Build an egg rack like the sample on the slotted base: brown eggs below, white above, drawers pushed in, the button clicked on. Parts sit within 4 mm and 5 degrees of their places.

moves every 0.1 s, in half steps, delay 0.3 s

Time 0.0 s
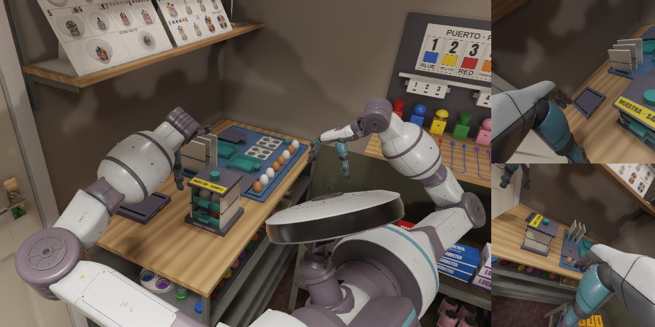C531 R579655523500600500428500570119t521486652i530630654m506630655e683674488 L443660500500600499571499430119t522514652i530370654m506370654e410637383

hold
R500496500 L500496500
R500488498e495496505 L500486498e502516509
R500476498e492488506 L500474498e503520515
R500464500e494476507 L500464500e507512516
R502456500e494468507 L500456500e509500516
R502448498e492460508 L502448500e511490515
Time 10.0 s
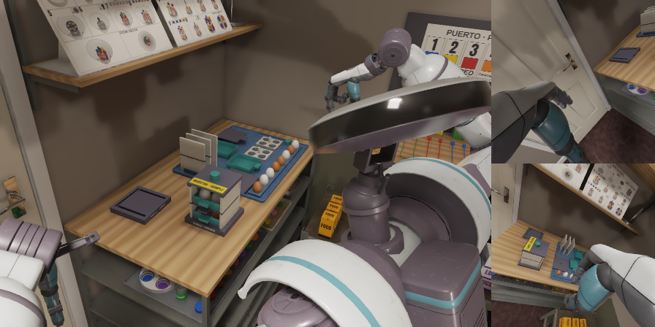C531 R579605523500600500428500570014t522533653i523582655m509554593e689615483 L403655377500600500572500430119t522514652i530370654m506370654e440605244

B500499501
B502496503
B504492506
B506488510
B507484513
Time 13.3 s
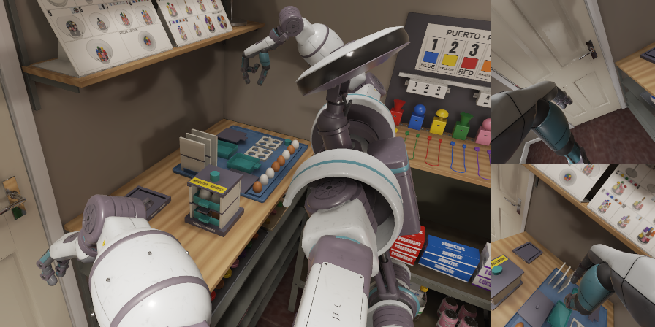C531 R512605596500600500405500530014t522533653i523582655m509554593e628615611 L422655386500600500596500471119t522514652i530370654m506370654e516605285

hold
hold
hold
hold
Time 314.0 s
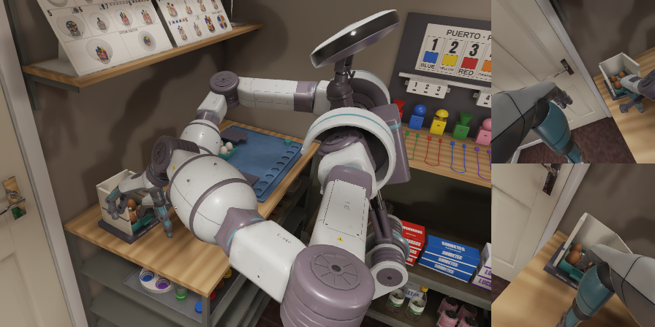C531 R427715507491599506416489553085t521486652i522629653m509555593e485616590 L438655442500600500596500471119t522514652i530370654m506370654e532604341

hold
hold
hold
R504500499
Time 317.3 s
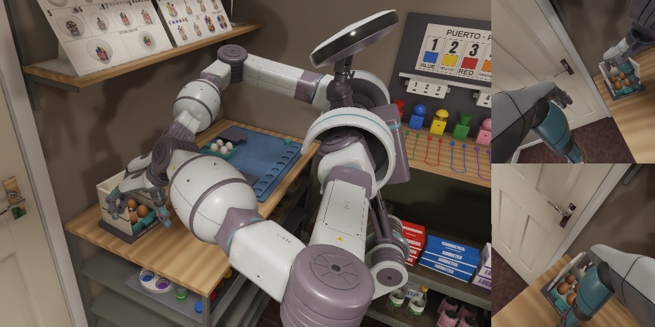C531 R419678505497600502401497517086t521486652i522630653m509555593e491593603 L438655442500600500596500471119t522514652i530370654m506370654e532604341

R469518493
R486530491498496500500
R497536493
R500530500
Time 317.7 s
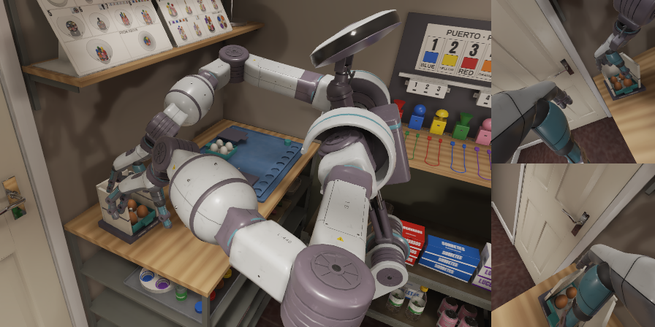C531 R409677505500600501400500496086t521486652i522630653m509555593e491595603 L438654442500600500596500471119t522514652i530370654m506370654e532604341

R500518502
hold
R500500500
hold
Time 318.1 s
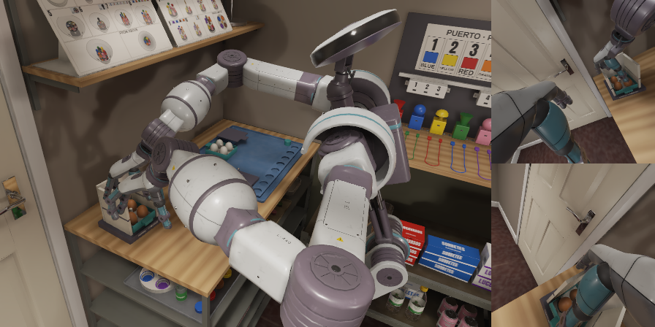C531 R408684504500600500400500495086t521486652i522630653m509555593e490599603 L438655442500600500596500471119t522514652i530370654m506370654e532604341

hold
R501502504
R504502509
R506502510
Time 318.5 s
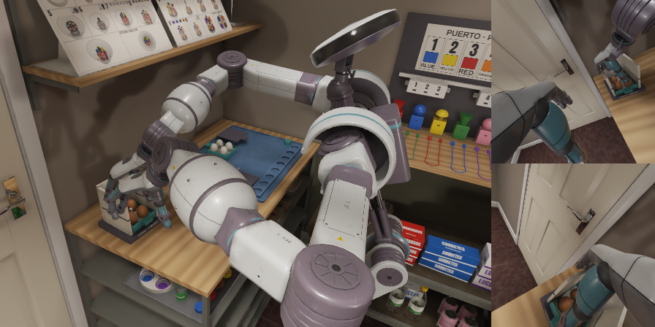C531 R408684504500600500400500495086t521486652i522630653m509555593e490599603 L438655442500600500596500471119t522514652i530370654m506370654e532604341

R505500507
R505500505
R505500505
R505500507
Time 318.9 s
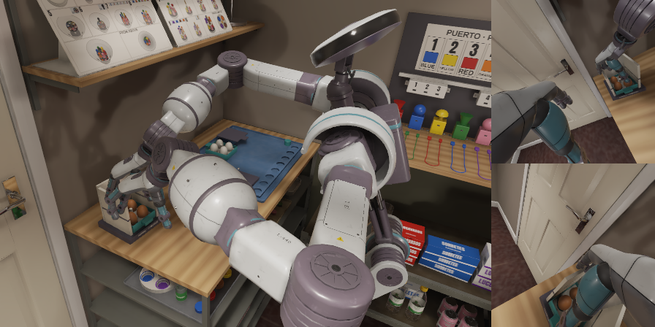C531 R409684506500600500400500495086t521486652i522630653m509555593e491599605 L438655442500600500596500471119t522514652i530370654m506370654e532604341

R505500507
hold
hold
hold
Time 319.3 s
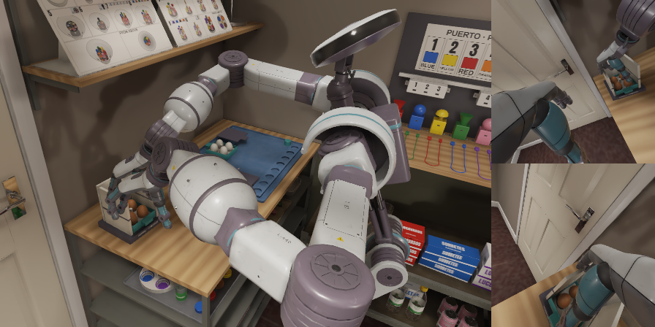C531 R410684507500600500400500495086t521486652i522630653m509555593e492599606 L438655442500600500596500471119t522514652i530370654m506370654e532604341

R498500500498498498500
R496500499
R494502499e497498495
R495502495e497496493
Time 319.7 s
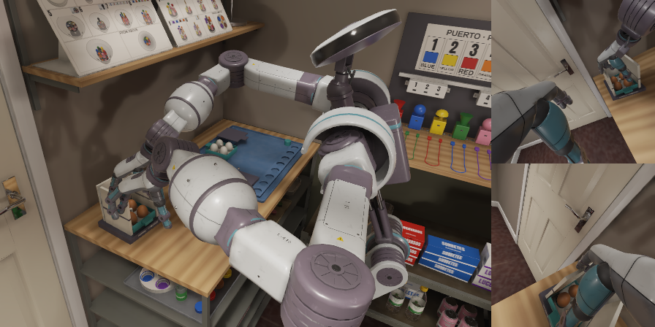C531 R410684507501600500400501495086t521486652i522630653m509555593e492599606 L438655442500600500596500471119t522514652i530370654m506370654e532604341

R494494492e497494493
R494482492e497492493
R493472503500504500500e500484498
R488458516500510500500e505472503
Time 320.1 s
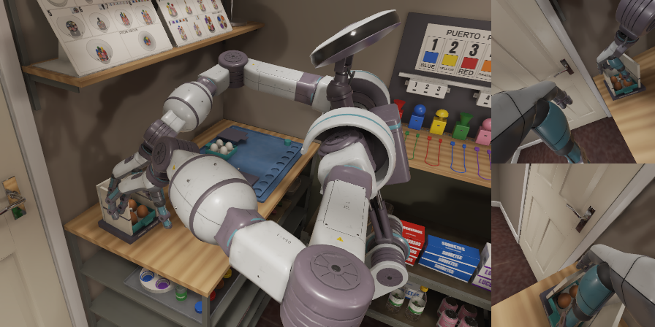C531 R408684506501600499400501495086t521486652i522630653m509555593e492599605 L438654442500600500596500471119t522514652i530370654m506370654e532604341

R478466544500522500500
R469488567500532500500
R462500578500536500500
R460500575500536500500e503498507
